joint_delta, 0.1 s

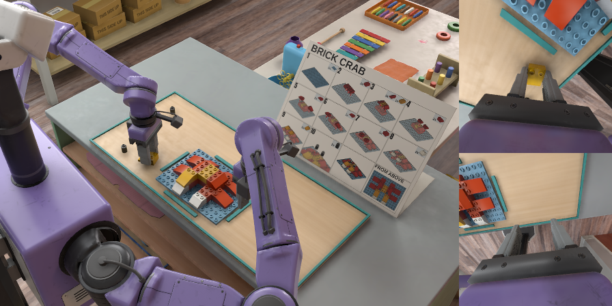R joints 101 66 101 120 -26 -133 -80, 411 -246 140, 0 0 -100, 11 -99 0, 60. L joints 132 44 50 127 87 80 -16, 391 154 27, 0 0 -100, -88 -48 0, 33. Torso joints 604. Base. Camera -112 -772 1004, 47 55 -68, 76 -65 0

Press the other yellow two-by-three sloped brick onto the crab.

L500500500500500500500488
